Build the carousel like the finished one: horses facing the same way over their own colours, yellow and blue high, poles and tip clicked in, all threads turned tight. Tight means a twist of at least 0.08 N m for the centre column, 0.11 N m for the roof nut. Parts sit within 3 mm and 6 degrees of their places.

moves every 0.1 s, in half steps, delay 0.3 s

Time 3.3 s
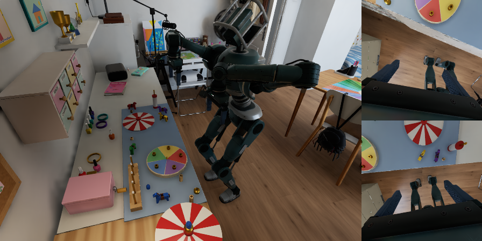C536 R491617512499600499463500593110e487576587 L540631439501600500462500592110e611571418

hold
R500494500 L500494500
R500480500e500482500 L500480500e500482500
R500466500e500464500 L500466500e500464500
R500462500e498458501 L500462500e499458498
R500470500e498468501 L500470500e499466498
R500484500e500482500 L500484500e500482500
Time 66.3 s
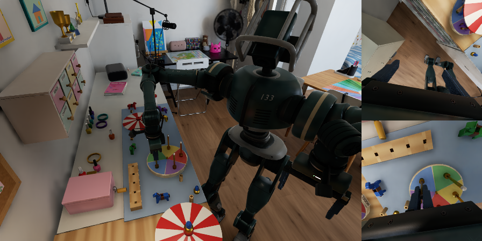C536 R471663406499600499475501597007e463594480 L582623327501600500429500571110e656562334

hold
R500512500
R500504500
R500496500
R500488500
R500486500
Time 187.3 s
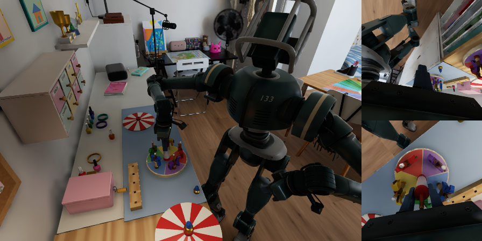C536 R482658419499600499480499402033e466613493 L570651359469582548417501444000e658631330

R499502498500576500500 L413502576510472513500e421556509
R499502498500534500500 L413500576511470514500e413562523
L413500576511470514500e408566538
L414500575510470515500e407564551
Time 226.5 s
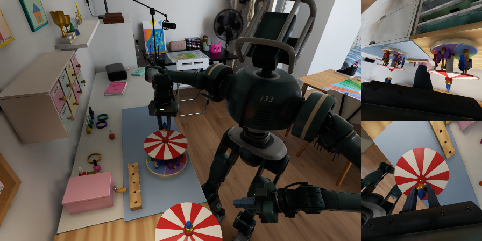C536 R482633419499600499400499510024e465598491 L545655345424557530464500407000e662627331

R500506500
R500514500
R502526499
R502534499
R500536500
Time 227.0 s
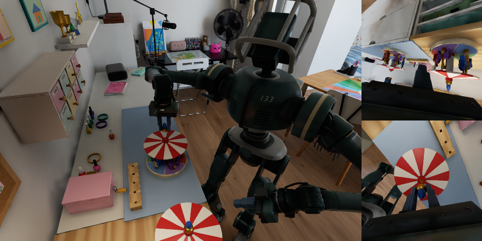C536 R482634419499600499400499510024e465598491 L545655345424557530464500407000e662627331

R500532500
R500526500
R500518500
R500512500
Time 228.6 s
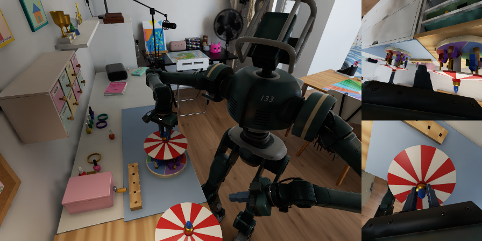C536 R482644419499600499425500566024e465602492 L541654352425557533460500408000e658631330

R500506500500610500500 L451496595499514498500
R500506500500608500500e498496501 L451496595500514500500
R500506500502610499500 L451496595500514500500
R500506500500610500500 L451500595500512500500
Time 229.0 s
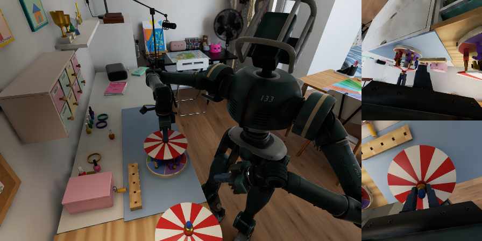C536 R482645419499600499496501600024e465602492 L530653372428557540451500413000e641644330

R500506500500610500500 L450508590500512500500
R500506500500608500500 L452526577500510500500
R500506500500608500500e503496501 L453544560500506500500
R500506500500610500500 L459560544
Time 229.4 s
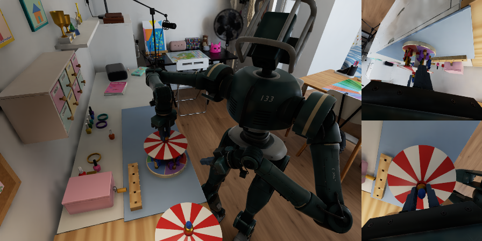C536 R482645419499600499569501572024e465601492 L519653393433557547443500418000e618653334

R501506502500610500500 L464564529
R501506502502610499500 L474552519
R500506500502610499500 L483532511
R501506502500608500500e503494501 L493514504
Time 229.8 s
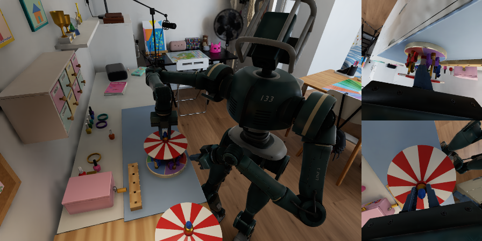C536 R482645419499600499600501500024e465601492 L510663405435558549440500420000e606659342

R501506502500608500500 L498504501
R501506502502610499500
R501506502502610499500
R503504501500608500500
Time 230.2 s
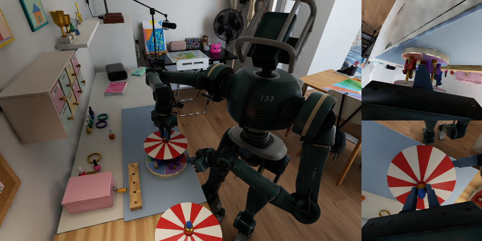C536 R482645419499600499569500428024e465600492 L507669408435557549440500420000e605662346

R503504501500608500500e500496504
R502504499501610497500
R502504499501610497500
R502504499500608500500
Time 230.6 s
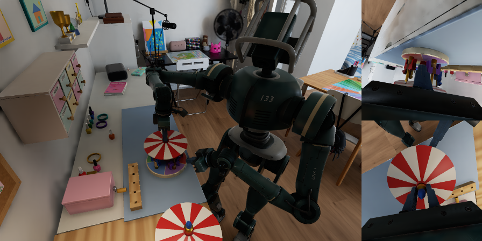C536 R482645419499600499506499400024e465600492 L507669408435557549440500420000e605662346

R502504499500600500500
R502504499500564500500
R500504500500524500500
hold
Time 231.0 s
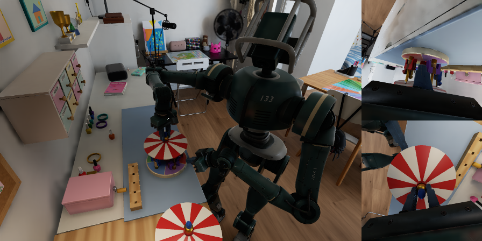C536 R482645419499600499425499434024e465600492 L507669408435557549440500420000e605662346

hold
R502504499500502500512
hold
hold
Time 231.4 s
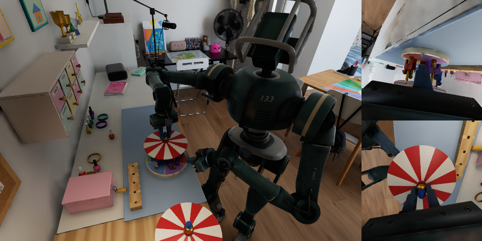C536 R482645419499600499414499449024e465600492 L507669408435557549440500420000e605662346

R500500500
R500500500500474500500e500496500 L498502501
R500500500500430500500 L496506505
R500500500500400500500 L492510510
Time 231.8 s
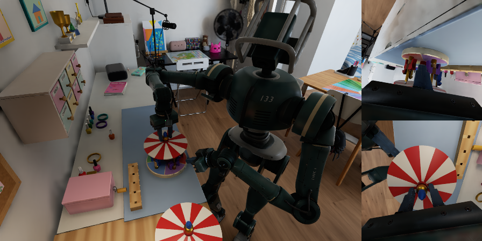C536 R482645419499600499414499450036e465600492 L507669408435557549440500420000e605662346

R500500500500390500500 L486514516
R500500500500390500500e501496502 L484518519
R498500501500390500500 L484522519
R500498500500388500500 L486524516
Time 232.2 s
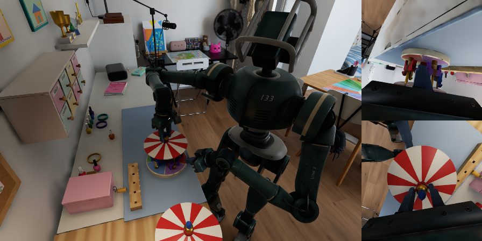C536 R482645419499600499452499412036e465600492 L505670409435557549440500420000e604662347

R500500500500388500500 L492528510
R500500500500390500500 L498526504
R500500500500390500500 L500518500
R500500500500390500500e500500500 L500512500
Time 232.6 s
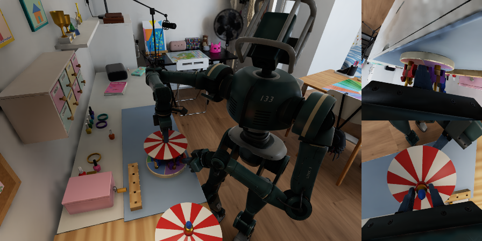C536 R482645419499600499533499405036e465600492 L502675413435557549440500420000e601665351

R500500500499388498500
R500500500499388498500 L502514499
R498502501500390500500
R497500499500390500500e498500501
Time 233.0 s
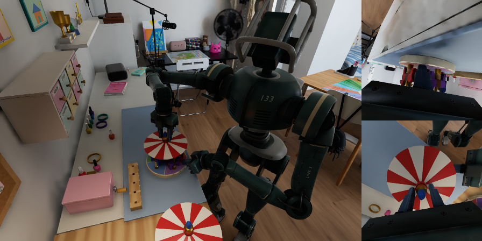C536 R482645419499600499587500451036e465601492 L502677413434556550440500420000e602665352

R499500498500388500500
R499500498500388500500 L501514497
R500500500500390500500
R500500500499390498500e498498501
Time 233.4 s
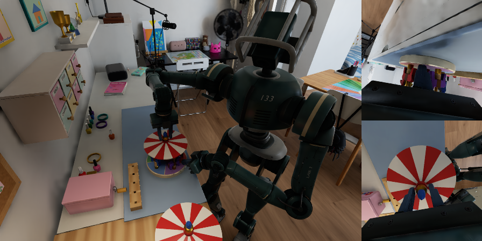C536 R482645419500600499591501541036e465601492 L502677413434556550440499420000e603665352

R500500500499388498500
R497500499500388500500
R498500501500390500500
R500500500500390500500
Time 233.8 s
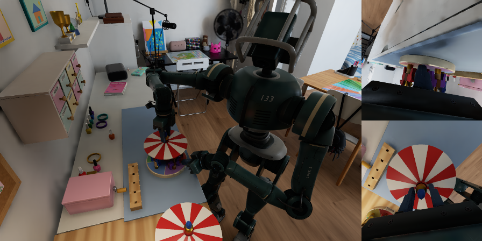C536 R482645419500600499531501595036e465602492 L502677413434556550440499420000e603665352

R500500500500388500500e498494501
R499502498500388500500
R497500499500390500500
R498500501500390500500
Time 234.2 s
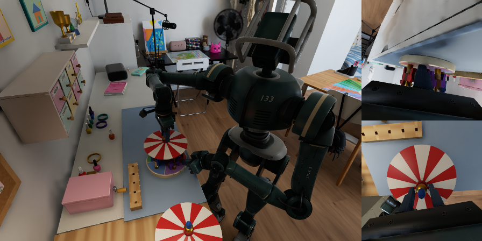C536 R482645419500600499451501587036e465603492 L502677413434556550440499420000e602665352

R500500500500390500500
R500500500500414500500
R499500498500458500500
R497500499500488500500
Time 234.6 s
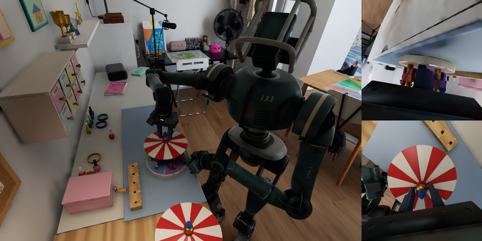C536 R482645419499600499403500523036e465602492 L502677413434556550440499420000e602665352

hold
hold
R500502500500502500464
hold
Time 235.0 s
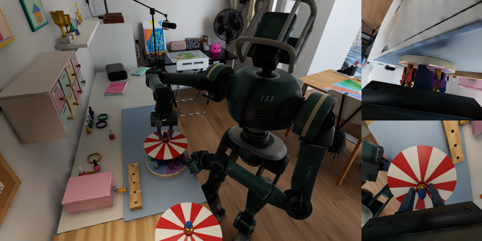C536 R482645419499600499400499493036e465603492 L502677413434556550440499420000e602665352

hold
hold
hold
R500500500
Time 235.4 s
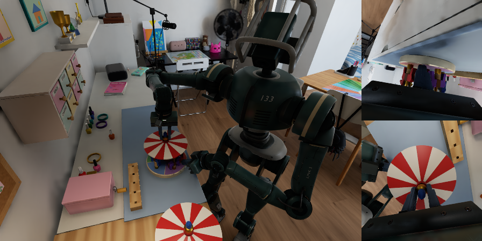C536 R482645419499600499400499494025e465603492 L502677413434556550440499420000e602665352

R500500500499524498500
R500500500499568498500
R500500500502600499500e499494498
R500500500502610499500
R500500500500610500500
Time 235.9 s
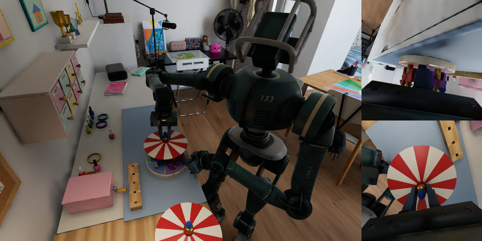C536 R482645419499600499400499508025e465603492 L502677413434556550440499420000e602665352

R500500500500610500500
R500500500500612500500e499496503
R500500500500612500500
R500500500500610500500
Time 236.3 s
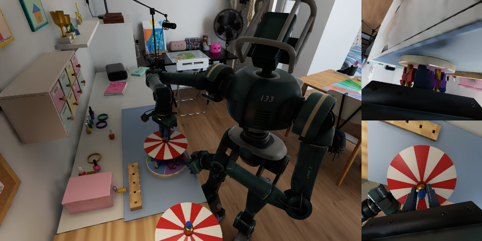C536 R482645419499600499429500571025e465603492 L502677413434556550440499420000e602665352

R500500500500610500500
R500498500500612500500e498494501
R500498500500612500500
R500498500500612500500
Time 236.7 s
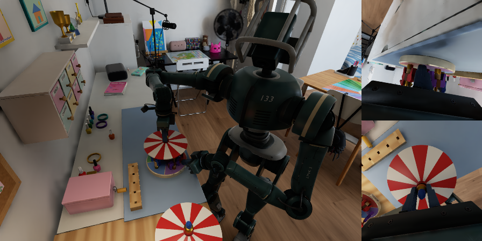C536 R482645419499600499515501599025e465602492 L502677413434556550440499420000e602665352

R500498500500610500500
R500498500502610499500e498494501
R500498500502612499500
R500498500500612500500
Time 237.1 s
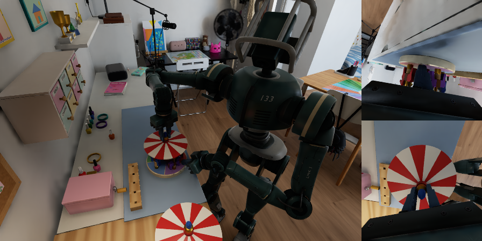C536 R482645419499600499583501555025e465602492 L502677413434556550440499420000e602665352

R500498500500610500500
R500498500502610499500e500494500 Le500502500
R500498500500612500500
R500498500500612500500
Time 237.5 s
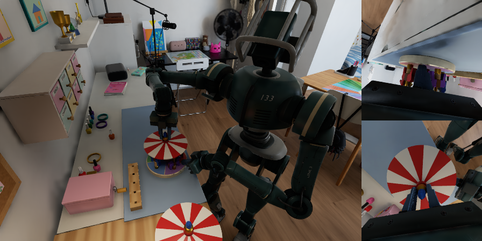C536 R482645419499600499597500476025e465601492 L502677413434556550440499420000e603665352

R500498500500612500500
R500498500500612500500
R500498500502610499500e502492499
R500498500502610499500
